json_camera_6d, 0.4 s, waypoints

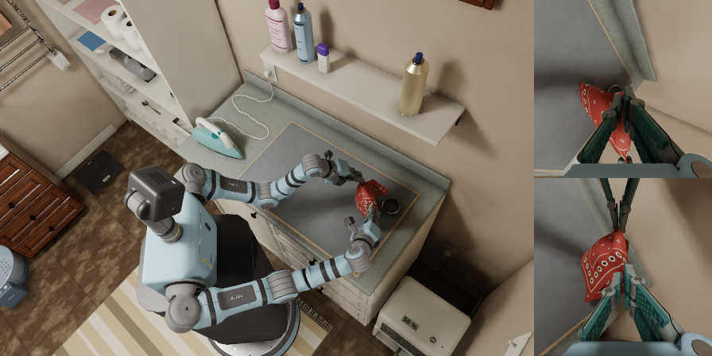R 358 117 1334, 39 -53 75, 57 -50 -65, 3. L 327 0 1411, 78 18 60, 59 -53 -61, 2. Camera 2319, -18 -49 -85
{"right": {"position": [0.358, 0.117, 1.334], "rotation": [-0.721, -0.684, -0.112, 0.574, -0.499, -0.649], "gripper": 0.003}, "left": {"position": [0.327, 0.000, 1.411], "rotation": [-0.209, -0.828, 0.520, 0.590, -0.531, -0.609], "gripper": 0.002}}

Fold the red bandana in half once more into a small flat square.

{"right": {"position": [0.359, 0.118, 1.334], "rotation": [-0.721, -0.684, -0.111, 0.574, -0.499, -0.649], "gripper": 0.006}, "left": {"position": [0.327, 0.000, 1.411], "rotation": [-0.209, -0.829, 0.520, 0.589, -0.531, -0.609], "gripper": 0.005}}
